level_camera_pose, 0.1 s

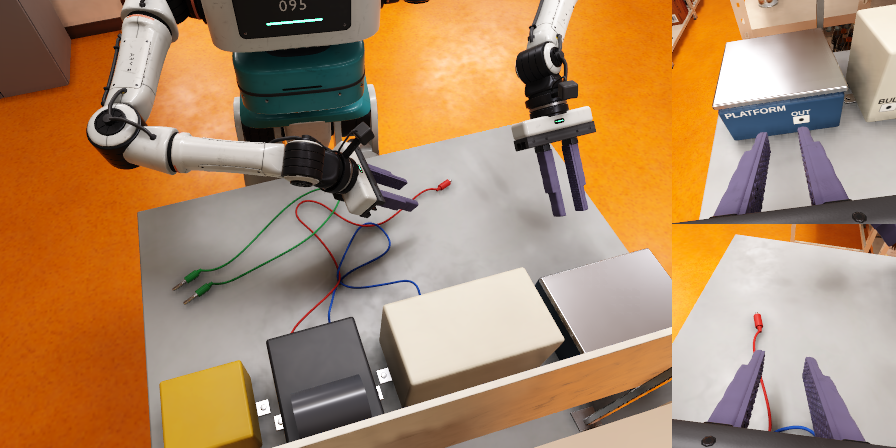R 106 754 575, 68 68 27, 32 5 -95, 43. L 393 723 515, 22 60 -77, -96 0 -27, 32. Base. Camera 1650, -3 83 56, 100 3 0
R527689394568568527532505405043 L598681379522560423404500473032 B500500500

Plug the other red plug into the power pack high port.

R531691399568563537546503411045
